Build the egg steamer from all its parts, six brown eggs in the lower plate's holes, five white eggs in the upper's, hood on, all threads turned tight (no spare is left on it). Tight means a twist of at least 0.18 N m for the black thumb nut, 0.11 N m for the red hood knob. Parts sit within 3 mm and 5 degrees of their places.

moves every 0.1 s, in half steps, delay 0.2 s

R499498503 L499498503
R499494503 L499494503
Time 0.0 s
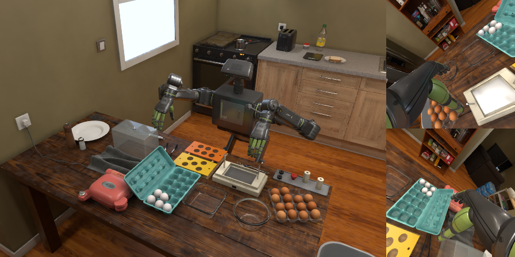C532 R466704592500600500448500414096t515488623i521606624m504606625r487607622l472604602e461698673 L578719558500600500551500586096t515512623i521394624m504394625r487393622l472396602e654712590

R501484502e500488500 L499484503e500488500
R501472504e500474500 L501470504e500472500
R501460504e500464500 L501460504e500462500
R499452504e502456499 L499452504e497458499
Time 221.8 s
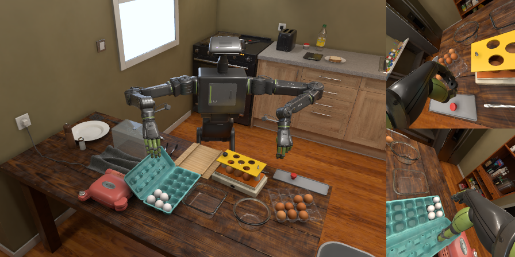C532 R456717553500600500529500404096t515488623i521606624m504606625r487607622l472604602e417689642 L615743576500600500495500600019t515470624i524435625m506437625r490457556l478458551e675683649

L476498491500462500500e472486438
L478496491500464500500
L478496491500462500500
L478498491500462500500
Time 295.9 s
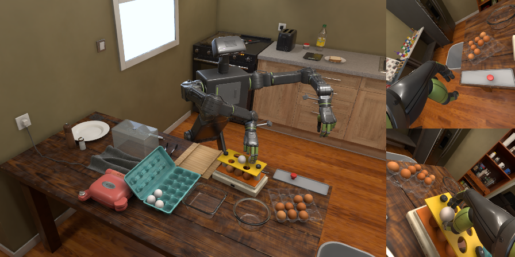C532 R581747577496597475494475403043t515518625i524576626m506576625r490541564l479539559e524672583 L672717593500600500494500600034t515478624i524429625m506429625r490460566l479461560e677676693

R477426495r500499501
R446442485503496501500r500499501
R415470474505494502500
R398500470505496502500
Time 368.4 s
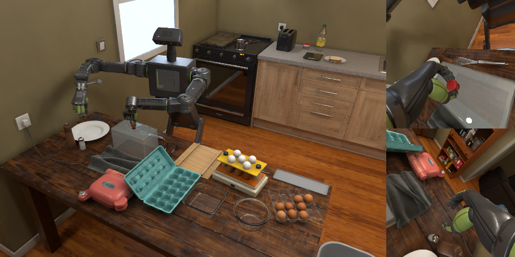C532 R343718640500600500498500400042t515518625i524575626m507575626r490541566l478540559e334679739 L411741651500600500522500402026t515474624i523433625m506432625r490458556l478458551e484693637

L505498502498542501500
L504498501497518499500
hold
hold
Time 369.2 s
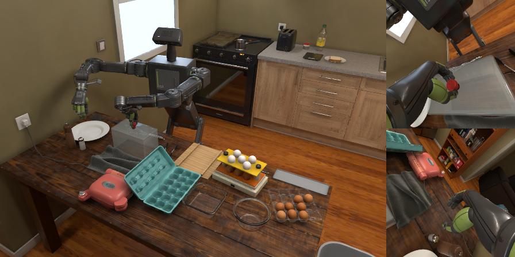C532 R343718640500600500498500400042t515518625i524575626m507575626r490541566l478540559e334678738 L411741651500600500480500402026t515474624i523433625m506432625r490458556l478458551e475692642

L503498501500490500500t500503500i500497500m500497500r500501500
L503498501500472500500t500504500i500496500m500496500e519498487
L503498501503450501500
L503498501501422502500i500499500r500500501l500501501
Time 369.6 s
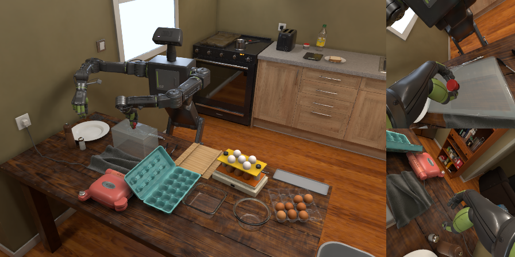C532 R343718640500600500498500400042t515518625i524575626m507575626r490541566l478540559e334679738 L411741651500600500491500400032t515477624i524430625m506429625r490458556l478458551e477692640

L503498501500400500500i500499500r500502503l500501504e590502460
L503498503500392500500t500501500r500501506l500501503
L501498504501394502500i500499500l501501506e588476474
L499498504501406502500r500500503e562454483
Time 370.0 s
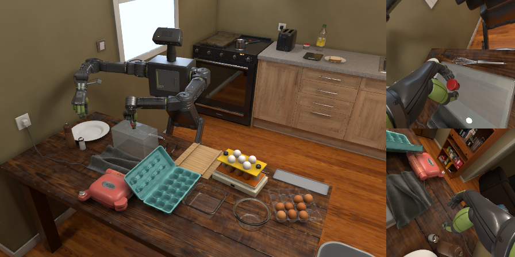C532 R343717640500600500498500400042t515518625i524575626m507575626r490541566l478540559e334678738 L411741651501600500556499417035t515478624i524428625m506427625r490460559l478460554e496692632

L501496502500418500500r500500502
L501498502500424500500r500500502l500500502
L501496502501428502500r500500502
L505498502500434500500r500500502e501460504
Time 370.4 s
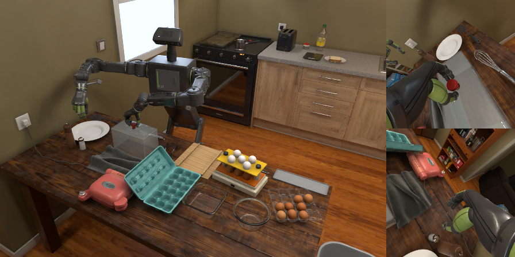C532 R343718640500600500498500400042t515518625i524575626m507575626r490541566l478540559e334679739 L410741651500600500594500467036t515479624i524428625m506427625r490460563l479460558e506681630

L505498502500436500500r500500502l500501501e500500500
L501500504500428500500e489546498
L500498500500414500500e471548502
L499496498498402501500
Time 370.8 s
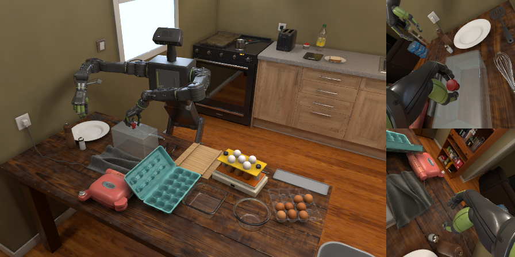C532 R343718640500600500498500400042t515518625i524575626m507575626r490541566l478540559e334679738 L411741652501600500599499516036t515479624i524428625m506427625r490460566l478461560e506680630

L500496500498394501500
L501494502498388501500
L503498501500388500500
L502498499499394498500e409514538
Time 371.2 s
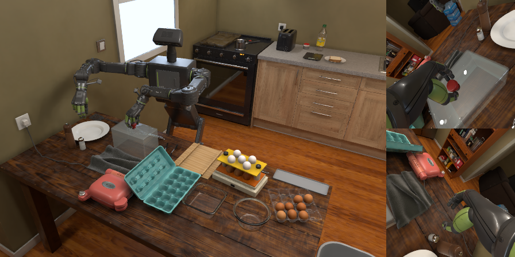C532 R343717640500600500498500400042t515518625i524575626m507575626r490541566l478540559e335679738 L411741651500600500560500580036t515479624i524428625m506427625r490460566l478461560e492684633

L504498501499412498500
L505496502499436498500
L505500502499468498500
L503498503499490498500
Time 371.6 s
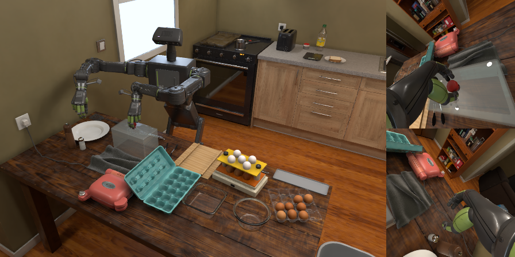C532 R343718640500600500498500400042t515518625i524575626m507575626r490541566l478540559e334678738 L411741651500600500499500600036t515479624i524428625m506427625r490460566l478461560e478687640

hold
hold
L503498501500502500500t500495500i500504500m500505500
L503500501500504500500
L503500501500506500500i500504500
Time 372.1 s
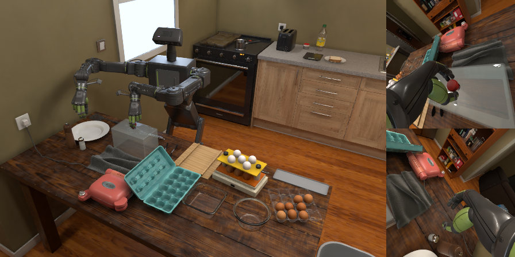C532 R343718640500600500498500400042t515518625i524575626m507575626r490541566l478540559e334678738 L411741651500600500495500600036t515479624i524428625m506427625r490460566l478461560e476687640

L503498501500506500500t501500500i500499500m501500500
L502498499500504500500t501494499i500502500m500502499r500500499l501499499
L502498499500504500500t501488497i499505499m500505498r500500497l501500497
L503498501500504500500t501485496i499507498m499507497
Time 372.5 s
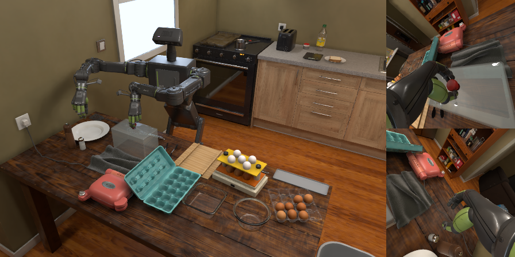C532 R343718640500600500498500400042t515518625i524575626m507575626r490541566l478540559e334678738 L411741652501600500499500600030t515476624i524431625m506431625r490460566l478461560e477687640

L503498501500508500500r500500497l501500497
L503496501500526500500t500488497m500507498r500500497l501500497e517488488
L504496501501546502500t500491498i500504499m500505499
L503496501501570502500r500500497l500500498
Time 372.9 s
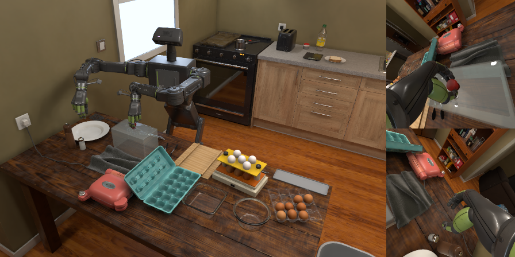C532 R343718640500600500498500400042t515518625i524575626m507575626r490541566l478540559e334678738 L411741652501600500505500600026t515474624i523432625m506432624r490460562l479461557e479686639

Re500500500 L503498501500588500500m500505499r500500497l500500498e572512469
L503498501500594500500l500500498
L503498501501596502500t500489497i499505499m500506498r500499498l500499498
L501498504501598502500t500487497i499506499
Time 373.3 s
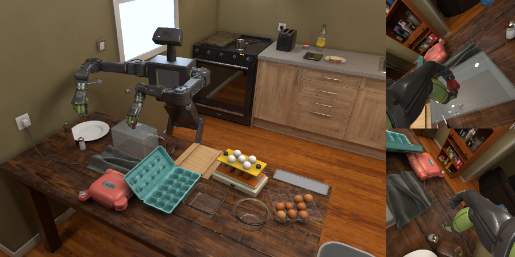C532 R343717640500600500498500400042t515518625i524575626m507575626r490541566l478540559e334678738 L411741651501600500557500582027t515474624i524432625m506432625r491460559l479461554e493687633

L501498504501598502500t500485497m500507498r499499498l500499499e559492486
L501498504501590502500r499499499l500499499
L501498502501582502500t500485496r499499499
L501498502501578502500l500499499
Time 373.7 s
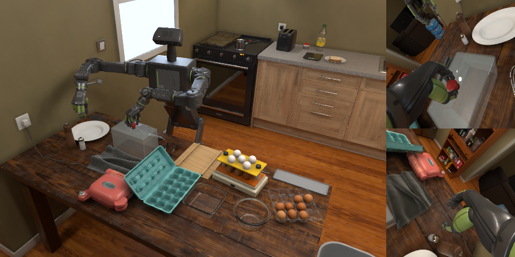C532 R343718640500600500498500400042t515518625i524575626m507575626r490541566l478540559e334679738 L411741652501600499597500524026t515474624i524432625m506432625r490459557l479460552e506686630

L501498502501578502500
L503498501500576500500r500498499
L503498501500584500500e461550509
L503498503500594500500
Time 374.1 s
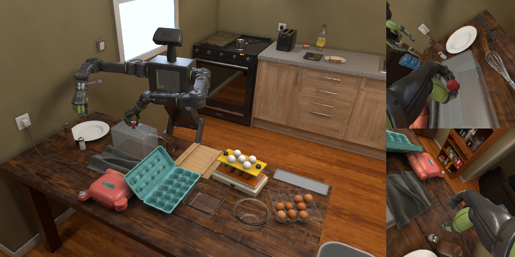C532 R343718640500600500498500400042t515518625i524575626m507575626r490541566l478540559e334679738 L410741652500600500595500468026t515473624i524432625m506432625r490458557l478459551e506690630

L503498503501600502500
L503498503501600502500
L503498503500600500500e408488534
L504498505498598501500t499486496e403468538
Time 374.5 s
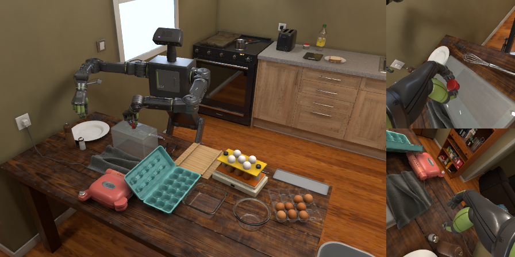C532 R343718640500600500498500400042t515518625i524575626m507575626r490541566l478540559e334679738 L410741651500600501545501411026t515473624i524432625m506432625r490457556l478459551e492697634

L503498503498582501500
L505498502498562501500
L504498501497536499500
L504498501t499489497i499505499
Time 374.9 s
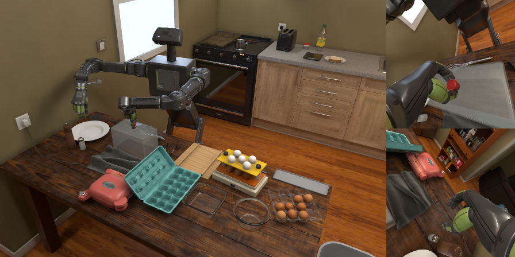C532 R343718640500600500498500400042t515518625i524575626m507575626r490541566l478540559e334678739 L410741652499600501491501400026t515474624i524432625m506432625r490457556l478459551e476693641

Lt499490498m500506498
Lt499491498i500504499
Lt500493498i500503499m500504498
Lt500497500i500501500m500502500
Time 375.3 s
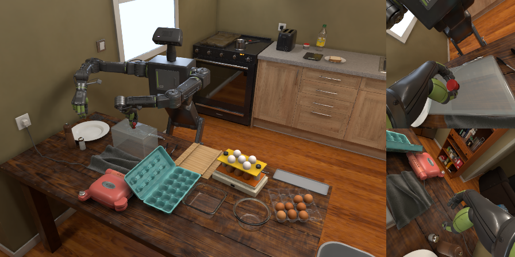C532 R343718640500600500498500400042t515518625i524575626m507575626r490541566l478540559e334678738 L411741652500600501480501402027t514474624i523432625m506432625r490457556l478459551e474693642

L504498501500496500500t500501500i500499500m500499500
Lt500503500i500497500m500497500
L504498501500492500500t500504500i500496500m500496500
L503498501500474500500e517496488
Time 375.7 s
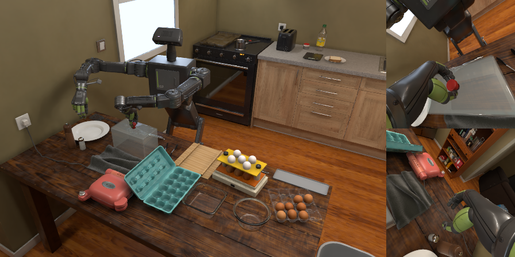C532 R343718640500600500498500400042t515518625i524575626m507575626r490541566l478540559e334678738 L411741652500600501482501402029t514475624i524431625m506430626r490457556l478459551e475693642

L501498502501450502500r500501501l500501501
L501498502501422502500t501501500r500500503l501502503
L503498503500402500500r500501504l501502505e590508460
L503498503500394500500r500502507
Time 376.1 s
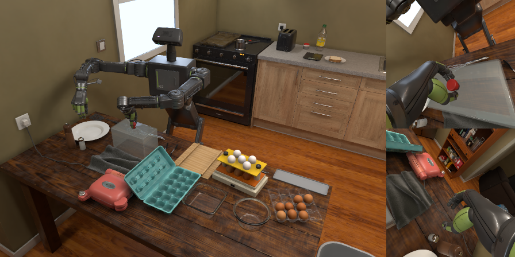C532 R343718640500600500498500400042t515518625i524575626m507575626r490541566l478540559e334678738 L410741652500600500509500400036t514478624i524428625m506427625r490457556l478459551e485694637

L501498504501394502500e586478472
L501496504501404502500i500499500r500500503l500500502e567452481
L501496504500416500500m501500500r500500502l500500502
L501498502500424500500r500500502
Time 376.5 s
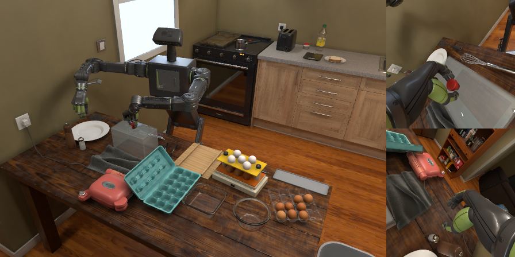C532 R343717640500600500498500400042t515518625i524575626m507575626r490541566l478540559e334679739 L410741652500600500576500435036t515479624i524428625m506427626r490459563l479461556e503688630

L501500502500430500500l500500502
L503500503500432500500e499466503
L503498503500432500500r500501501l500500502e500504500
Re499498498 L503496501500428500500e488528502
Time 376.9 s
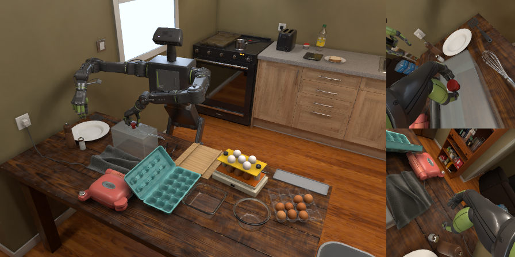C532 R343718640500600500498500400042t515518625i524575626m507575626r490541566l478540559e334678739 L410741652500600499599500484036t515479624i524427625m507427625r490459565l478461558e506678630

L502498499500418500500
L499494498499410503500
L501500502498400501500
L499496503498392501500e408500528
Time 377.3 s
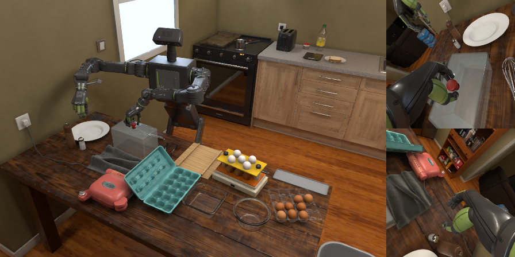C532 R343717640500600500498500400042t515518625i524575626m507575626r490541566l478540559e335678738 L410741652500600500592500540036t515479624i524427625m507427625r490460566l478461560e501682631

L500496500500390500500
L502498499499392498500
L505498502499408498500
L505498502499430498500e441514531
